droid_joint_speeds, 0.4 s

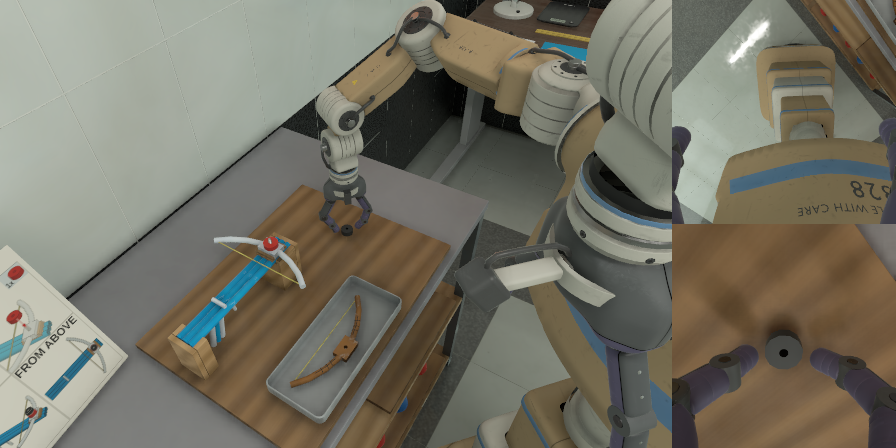R joints 91 80 -126 90 -55 0 -75, 260 -569 44, -1 0 -100, -100 10 1, 35, tips 0 -26 146, 0 26 146. L joints 168 -2 -122 88 -54 79 -86, 276 67 517, 0 0 -100, 0 -100 0, 126, tips 0 75 146, 0 -74 147. Torso joints 567. Base. Camera 456 199 848, -15 -69 -71, -96 27 -5

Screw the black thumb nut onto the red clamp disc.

[-0.08, -0.04, -0.02, -0.05, 0.09, 0.01, 0.01, 0.81, 0.000, 0.019, 0.000, 0.000, -0.018, 0.002, 0.00, 0.00, 0.00, 0.00, 0.00, 0.00, 0.00, 0.00, 0.000, 0.000, 0.000, 0.000, 0.000, 0.000, 0.000, 0.000, 0.000, 0.000]
